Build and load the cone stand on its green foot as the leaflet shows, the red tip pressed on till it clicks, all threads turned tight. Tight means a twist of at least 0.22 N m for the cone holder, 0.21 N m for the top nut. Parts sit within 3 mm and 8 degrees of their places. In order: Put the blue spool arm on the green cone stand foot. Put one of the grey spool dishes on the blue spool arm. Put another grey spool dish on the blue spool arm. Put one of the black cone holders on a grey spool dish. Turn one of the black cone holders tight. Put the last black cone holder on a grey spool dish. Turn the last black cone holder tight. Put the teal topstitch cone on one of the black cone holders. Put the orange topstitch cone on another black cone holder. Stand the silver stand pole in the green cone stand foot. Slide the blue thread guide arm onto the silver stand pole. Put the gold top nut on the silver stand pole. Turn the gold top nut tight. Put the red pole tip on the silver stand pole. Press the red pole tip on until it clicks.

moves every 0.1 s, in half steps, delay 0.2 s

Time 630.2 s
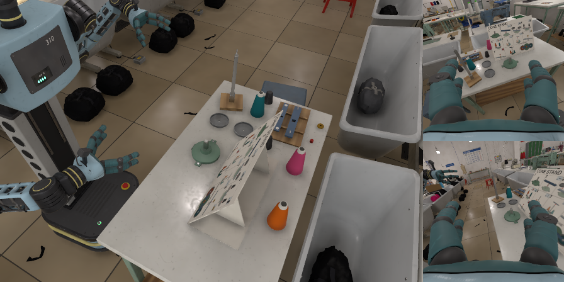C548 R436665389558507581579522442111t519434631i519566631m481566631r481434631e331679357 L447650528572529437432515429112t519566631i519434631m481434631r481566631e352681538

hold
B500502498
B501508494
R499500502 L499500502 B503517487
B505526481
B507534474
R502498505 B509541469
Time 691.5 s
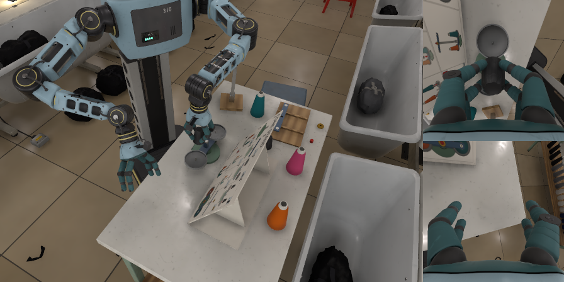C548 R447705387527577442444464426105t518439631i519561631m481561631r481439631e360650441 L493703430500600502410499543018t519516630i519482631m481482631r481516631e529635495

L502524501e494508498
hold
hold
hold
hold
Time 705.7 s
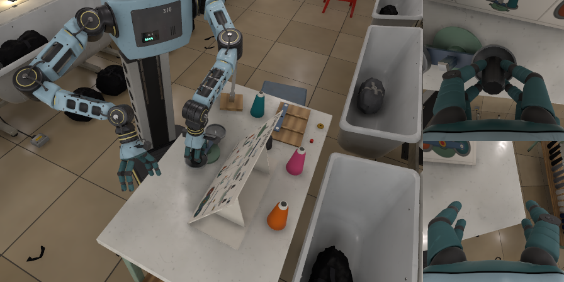C548 R447705387527577442444464426105t518439631i519561631m481561631r481439631e360650441 L491718425500600500469500405021t519519630i519481630m481484631r481517631e520641493

L501500504500498500500t500498500i500503499m500502499r500497499
L501500504500488500500t500501500i500499500m500499500r500501500
L501500504500450500500t500503500i500497500m500497500r500503500
L501498503500408500500t500504500i500495500m500496500r500504500
L501498503500376500500i500496500
L501498503500362500500i500498500e494500498
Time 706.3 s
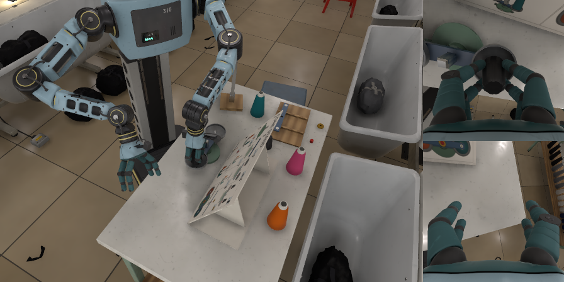C548 R447705387527577442444464426105t518439631i519561631m481561631r481439631e360650441 L491718425500600500491500400028t519522631i519478631m481481631r481520631e520641493

L501500504500358500500
L499498504500358500500m500497500r500503500
L501498503500358500500i500499500
L501498503500358500500e496498501
L501500503500358500500
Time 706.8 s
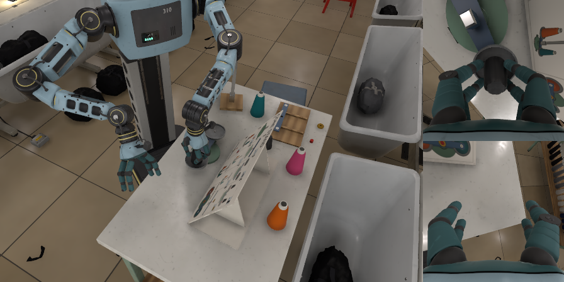C548 R447705387527577442444464426105t518439631i519561631m481561631r481439631e360650441 L491718425500600500586500448032t519524631i519476631m481477631r481524631e520641493

L499498504500358500500t499501500m500499500
L501498503500358500500
L501498504500358500500m500499500
L501500504500358500500e499498502
L501500504498358499500
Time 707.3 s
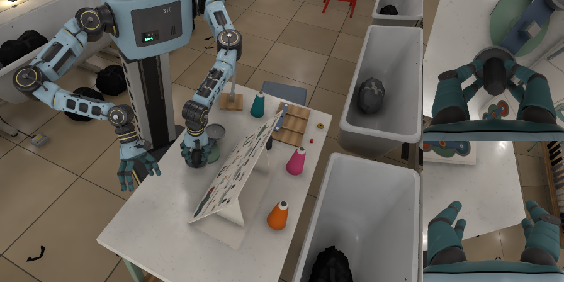C548 R447705387527577442444464426105t518439631i519561631m481561631r481439631e360650441 L491718425500600501593500537033t518525631i519475631m481476631r481525631e520642493

L501498503498360499500
L501498503498358499500
L501498503499358502500
L501498503499358502500e498502499
L501498503499358502500
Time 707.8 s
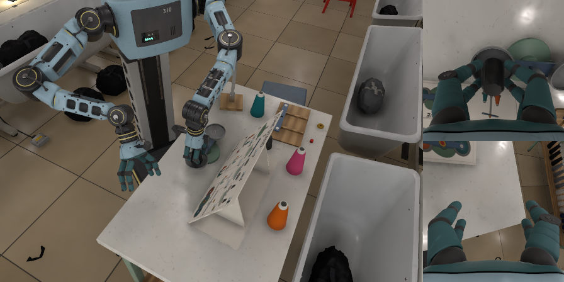C548 R447705387527577442444464426105t518439631i519561631m481561631r481439631e360650441 L491718425500600500506500600033t518525631i519475631m481475631r481525631e520642493

L499498502500358500500
L499500504500358500500e496500499
L501500504500358500500
L501498504498360499500
L501498503498360499500
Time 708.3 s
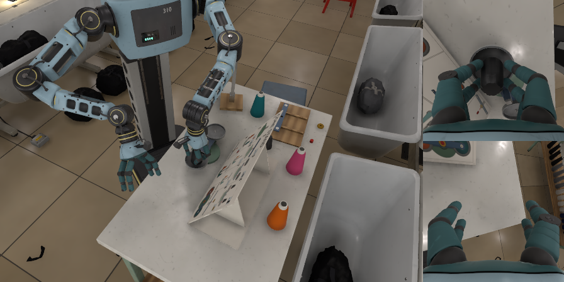C548 R447705387527577442444464426105t518439631i519561631m481561631r481439631e360650441 L491718425500600500424499564033t518525631i519475631m481475631r481525631e520642493

L501498503500358500500e496502499
L501498503500358500500
L501498503500358500500
L499498504500366500500
L499498504500404500500
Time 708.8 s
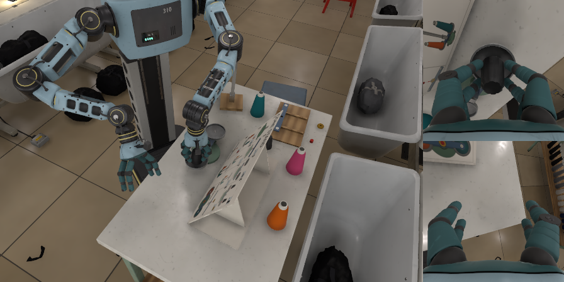C548 R447705387527577442444464426105t518439631i519561631m481561631r481439631e360650441 L491718425500600500409500459033t518525631i519475631m481475631r481525631e521643493

L501500504500448500500
hold
L501500503
hold
hold
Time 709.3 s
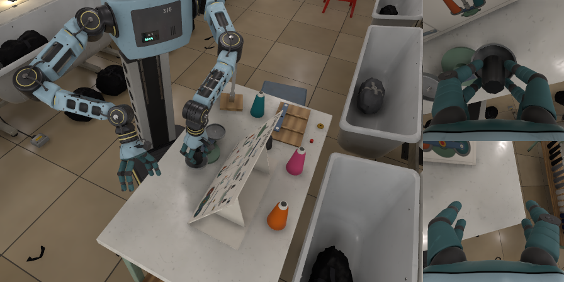C548 R447705387527577442444464426105t518439631i519561631m481561631r481439631e360650441 L491718425500600500427500432033t518525631i519475631m481475631r481525631e521644493

Lt500496500i500504500m500504500r500495500
hold
Lt500496500i500504500m500504500r500495500
Lt500501500i500501500m500504500r500495500
Li500499500m500504500r500495500
Lm500504500r500495500
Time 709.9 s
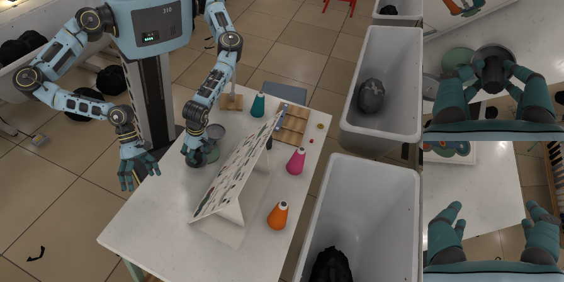C548 R447705387527577442444464426105t518439631i519561631m481561631r481439631e360650441 L491718425500600500427500432029t518523631i519478631m481480631r481518631e520644493

Lm500504500r500499500
Lm500504500
Lt500498499i500504499m500503499r500495498
Lt500494499i500510497m500509497r500489496
Lt500493498i500512496m500511495r500487495
Li500511497m500510496
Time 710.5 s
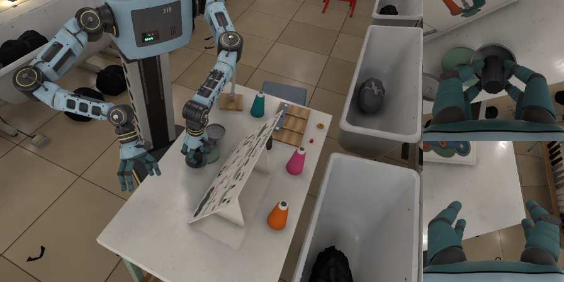C548 R447705387527577442444464426105t518439631i519561631m481561631r481439631e360650441 L491718425500600500427500432027t518522630i519478631m481484631r481516631e520644493

L499498502500524500500m500508497r500491497e496490499
L499496502500568500500i500511497
L499496502498610499500
L501496503500632500500t500494498i500512496
L501498503500640500500t500493498i500514495m500510496r500490496
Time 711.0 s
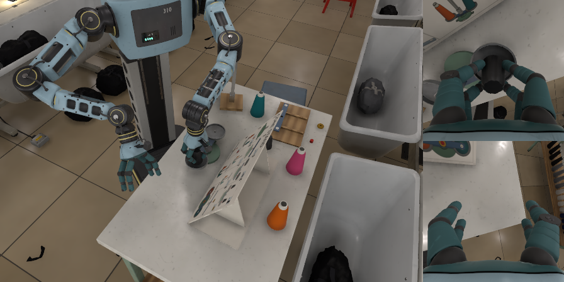C548 R447705387527577442444464426105t518439631i519561631m481561631r481439631e360650441 L491718425500600500406500466026t518521630i519479631m481486630r481513630e520643493

L500498500500642500500t500492498i500516495m500511496r500489496e494496498
L500498500499644502500i500517495m500512495r500488495
L500496500499644502500
L500496500499644502500
L498496499500642500500i500516494e494496498
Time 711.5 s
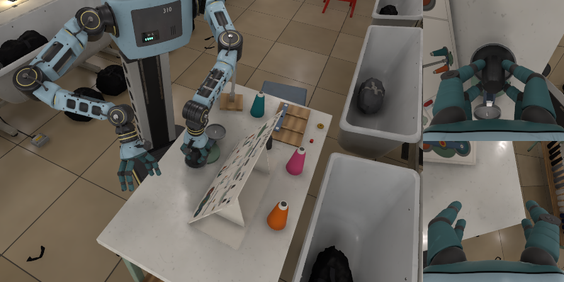C548 R447705387527577442444464426105t518439631i519561631m481561631r481439631e360650441 L491718425500600500422500562025t519521630i519480631m481487630r481513630e520642493

L498496499498642499500
L497496501498642499500
L499496502500644500500t500491497m500510496
L499498502500644500500e496496499
L499498502500644500500
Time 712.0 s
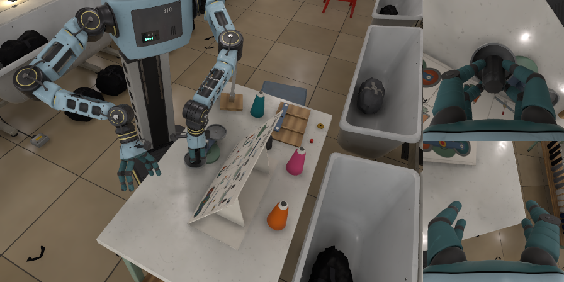C548 R447705387527577442444464426105t518439631i519561631m481561631r481439631e360650441 L491718425500600500513500599025t519521630i519480631m481487630r481513630e521642493

L501498503500642500500
L501498503500642500500
L503498503500642500500e496496499
L502498505500642500500
L502498505501642498500
